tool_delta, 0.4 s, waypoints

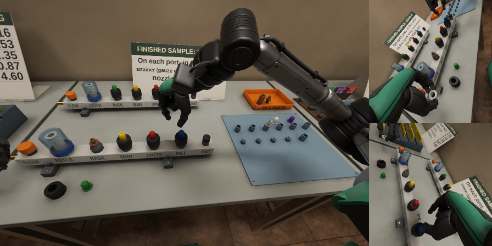R -15 246 270, 0 100 -1, -80 1 59, 13, tips 15 27 124, 15 66 126, 7 43 74, -10 40 66, -22 39 59. L -392 292 148, 2 100 0, -63 1 -78, 18, tips 15 -29 124, 24 -63 125, 6 -62 125, -10 -42 57, -22 -41 52. Base. Head -19 36. Camera 409, 3 69 72, 100 -5 0

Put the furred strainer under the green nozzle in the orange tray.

R608626509499500500501t500500500i500500500m500500500r500500500l500500500 L500500500500500500485t500494498i499503499m500503499r500500500l500500500
